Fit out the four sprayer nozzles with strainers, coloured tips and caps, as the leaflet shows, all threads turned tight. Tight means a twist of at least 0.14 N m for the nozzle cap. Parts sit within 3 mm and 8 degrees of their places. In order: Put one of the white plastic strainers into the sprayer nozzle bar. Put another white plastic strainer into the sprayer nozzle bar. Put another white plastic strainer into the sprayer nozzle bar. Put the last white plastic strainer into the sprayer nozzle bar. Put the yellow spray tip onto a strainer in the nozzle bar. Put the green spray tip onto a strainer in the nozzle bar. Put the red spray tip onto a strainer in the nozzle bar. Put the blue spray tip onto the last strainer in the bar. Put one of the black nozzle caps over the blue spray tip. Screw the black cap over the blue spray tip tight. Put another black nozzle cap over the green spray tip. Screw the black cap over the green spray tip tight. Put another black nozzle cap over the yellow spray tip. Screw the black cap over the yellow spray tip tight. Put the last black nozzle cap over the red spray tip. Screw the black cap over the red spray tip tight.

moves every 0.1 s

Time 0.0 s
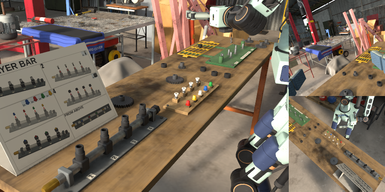C524 R554539528478507597597495523138e623465462

hold
B500501499
B499504498
B498509496
B498513493
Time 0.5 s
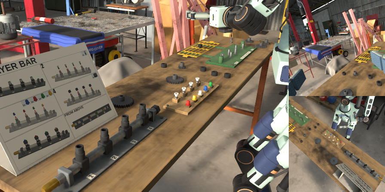C524 R554539527478507597597495522138e622465461

B497517491
B496521489
B496525488
B496528486
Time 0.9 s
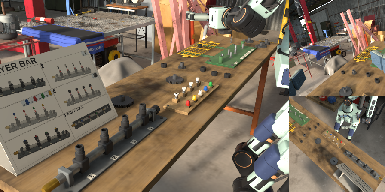C524 R553539521481507598598495519138e619465453

B495531484
B494533483
B494535482
B494536482
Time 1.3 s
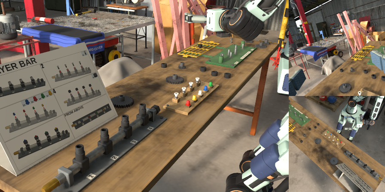C524 R551539511486507599599495514138e613465440

B494537481
B494537481
B494538481
B494537481
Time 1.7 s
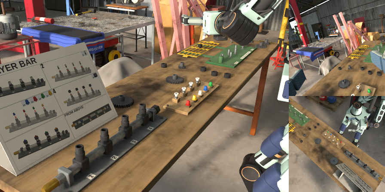C524 R548539500492507599600495508138e606465425

B494536481
B495534482
B495532483
B495530485
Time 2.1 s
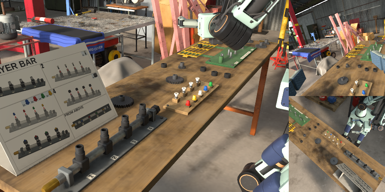C524 R544539490498507600600495503138e598465413

B495528486
B496524488
B497520490
B497516492
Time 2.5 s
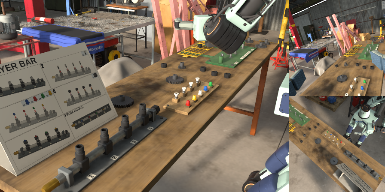C524 R541539483501507600600495499138e593465404

B498512493
B499508496
hold
hold
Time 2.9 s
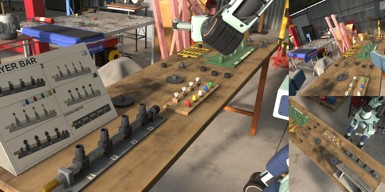C524 R540539481503507600600495498138e590465401

hold
hold
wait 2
R500501501
R499502502499500499500
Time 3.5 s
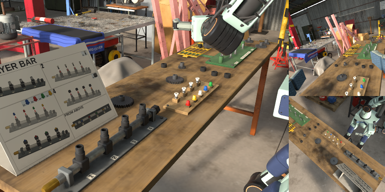C524 R541539481503507600600495498138e590465401

R498504503499500498500
R498506505499500497500e494500504
R497508507498500496500e492499507
R497509509497500496500e491498508
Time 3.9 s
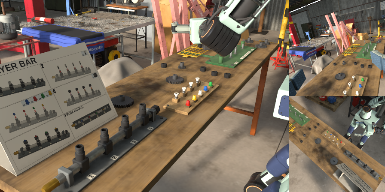C524 R540542483503509600600491498138e588465403

R496511510496499496500e489498509
R495513511496499495500e488499510
R496516512495499494500e487499512
R496517513495499493500e486499514
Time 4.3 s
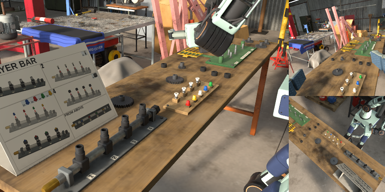C524 R538547488503514599599483499138e582465407

R496518515494499493500e485499517
R496521516493499492500e485498519
R496522516492499492500e486498520
R497523516491499492500e486498522
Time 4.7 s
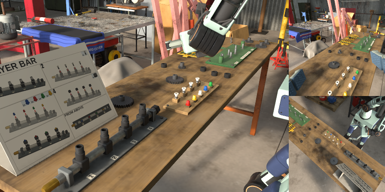C524 R536556495504523597596472502138e575465414

R497525516490498493500e486497524
R498526516490498493500e487497526
R499527515489498493500e488498528
R499527515489498493500e490497530
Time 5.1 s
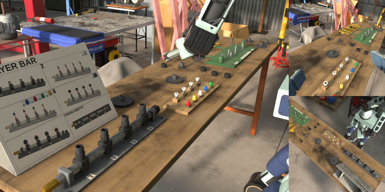C524 R535566501505534594593463508138e569464425

R500527515488497493500e491497532
R500527514487497494500e494496533
R500526512487497495500e496496533
R500525511487497496500e498497534
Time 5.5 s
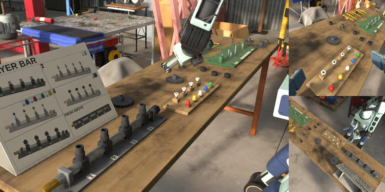C524 R535579508506552585587456520138e565463439

R500525510487496496500e500497535
R500523509486496497500e502497535
R499521508487496498500e505496535
R498519507487495499500e507497534
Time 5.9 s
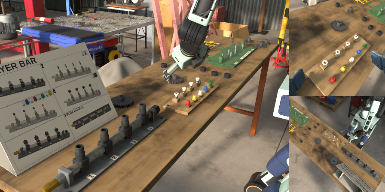C524 R535590513505567574584457534138e566463454

R498517507487495500500e510497532
R497514506488495501500e512497531
R496512506489495502500e514497531
R496510506489495503500e515497529
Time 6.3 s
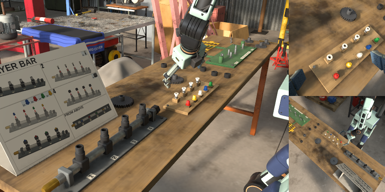C524 R534596516499579562581464547138e570462467

R495507506490495503500e517497527
R495505506491494503500e518497525
R494502506492494504500e519497523
R495500506492495505500e520497521
